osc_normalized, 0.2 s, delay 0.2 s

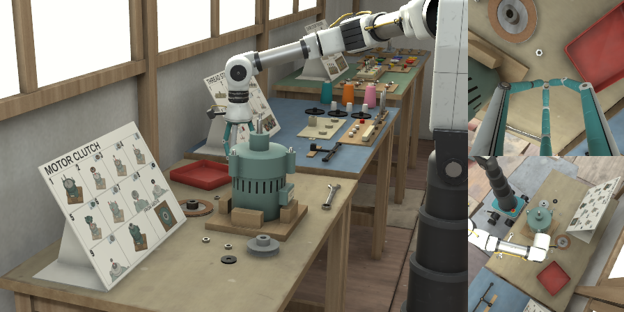R 587 -367 84, -1 0 -100, 1 -100 0, 13, tips 0 -12 199, 11 7 199, -11 6 199. Base. Camera 59 1417 696, 28 -91 -29, -96 -29 1

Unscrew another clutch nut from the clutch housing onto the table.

[0.003, -0.002, -0.129, 0.000, 0.002, -0.140, 1.00, 0.000, 0.000, 0.000, 0.000, 0.000, 0.000, 0.000, 0.000, 0.000, 0.000, 0.000, 0.000]
